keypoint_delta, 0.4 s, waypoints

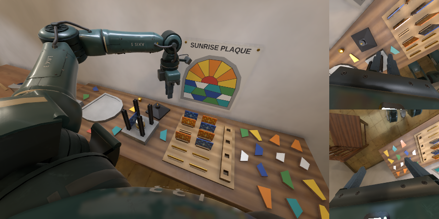R 452 127 -8, 0 100 0, -78 0 63, 110. L 19 325 458, 0 100 -1, 29 0 -96, 20. Base. Head 39 42. Camera 520, 0 68 74, 100 0 0

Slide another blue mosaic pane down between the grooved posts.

R500500500 L602537518484500499519500502 B500500500
